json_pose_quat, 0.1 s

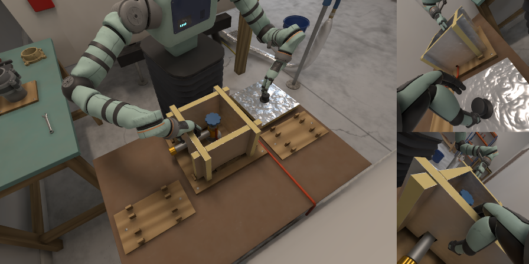R 442 -296 130, 0 6 -100, 15 99 6, 36, tips 12 15 105, 18 64 105, 3 64 105. L 438 124 107, 0 0 -100, -29 96 0, 52, tips 13 -7 105, 17 -71 106, 3 -72 105. Base. Camera 800 -486 725, -49 32 -81, 62 79 -6
{"right": {"position": [0.442, -0.296, 0.130], "rotation": [0.002, -0.075, -0.997, -0.031], "gripper": 0.036, "thumb": [0.012, 0.015, 0.105], "index": [0.018, 0.064, 0.105], "middle": [0.003, 0.064, 0.105]}, "left": {"position": [0.438, 0.124, 0.107], "rotation": [0.002, 0.145, -0.989, -0.001], "gripper": 0.052, "thumb": [0.013, -0.007, 0.105], "index": [0.017, -0.071, 0.106], "middle": [0.003, -0.072, 0.105]}, "base": [0.000, 0.000, 0.000]}

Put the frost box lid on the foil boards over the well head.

{"right": {"position": [0.443, -0.295, 0.130], "thumb": [0.012, 0.016, 0.105], "index": [0.018, 0.065, 0.105]}, "left": {"position": [0.438, 0.123, 0.104], "rotation": [0.001, 0.145, -0.989, 0.000], "index": [0.017, -0.072, 0.106]}}
